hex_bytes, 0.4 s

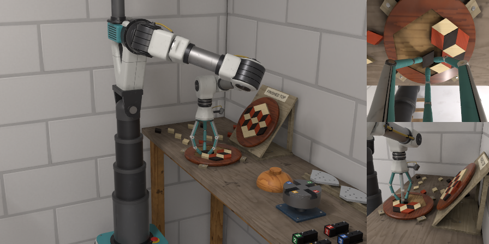R 91 768 1998, 0 100 -2, -7 -2 -100, 31, tips 0 -23 199, 20 12 199, -16 9 199. Base. Camera 1596, 0 30 95, 100 0 0

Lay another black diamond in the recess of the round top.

7FC8017FC800800800C758007A980A85984D8137C4821802800800800
